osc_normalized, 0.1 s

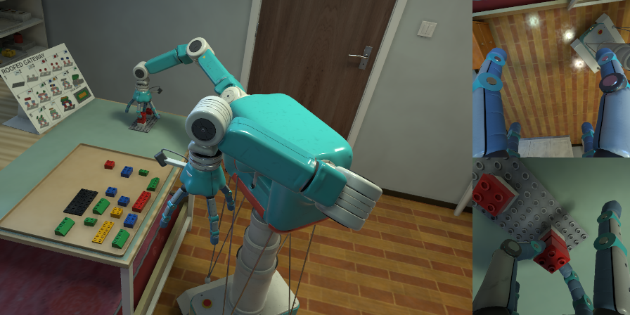R 265 -744 828, 1 1 -100, 61 79 1, 25, tips 0 -18 122, 80 0 121, 0 21 123, -75 0 122. L 451 314 1180, 0 0 -100, 1 -100 0, 126, tips 0 73 123, 73 0 123, 0 -73 123, -73 0 123. Base. Camera 709 818 1702, -45 -70 -55, -88 46 14

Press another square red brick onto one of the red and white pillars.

[0.002, -0.001, -0.009, 0.000, 0.000, 0.000, 0.83, 0.000, 0.000, 0.000, 0.000, 0.000, 0.000, 0.000, 0.000, 0.000, 0.000, 0.000, 0.000, 0.000, 0.000, 0.000, 0.000, 0.000, 0.000, -1.00, 0.000, 0.000, 0.000, 0.000, 0.000, 0.000, 0.000, 0.000, 0.000, 0.000, 0.000, 0.000, 0.000, 0.000, 0.000]
